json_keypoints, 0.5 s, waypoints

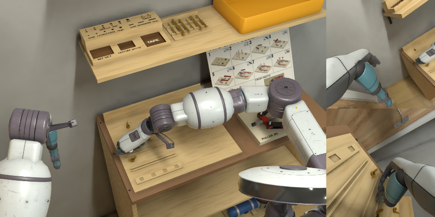R 763 227 14, 43 0 -90, 0 100 0, 2, tips 24 40 133, 27 72 135, 9 54 90. L 644 495 317, 0 0 -100, -100 0 0, 119, tips 22 14 152, 30 -130 154, 6 -130 154. Base. Camera -136 444 1195, 64 -26 -72, -40 -92 -2
{"right": {"points": [711.2, 226.8, 121.9, 763.1, 215.5, 13.8, 763.1, 237.9, 13.7], "thumb": [24.2, 40.2, 133.2], "index": [27.0, 72.1, 135.0], "middle": [9.0, 54.1, 89.7]}, "left": {"points": [644.2, 495.5, 436.9, 574.3, 495.2, 317.2, 713.3, 495.4, 316.7], "thumb": [21.5, 13.6, 151.9], "index": [29.9, -129.6, 153.6], "middle": [5.8, -130.2, 154.5]}, "base": [0.0, 0.0, 0.000]}

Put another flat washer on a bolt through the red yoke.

{"right": {"points": [707.8, 226.8, 151.9, 759.9, 216.7, 43.8, 759.9, 236.7, 43.8], "thumb": [24.2, 42.9, 132.4], "index": [26.9, 69.3, 134.1], "middle": [9.0, 54.1, 85.8]}, "left": {"points": [643.9, 495.3, 437.1, 574.1, 495.1, 317.3, 713.1, 495.3, 316.9]}, "base": [-0.1, 0.1, 0.000]}
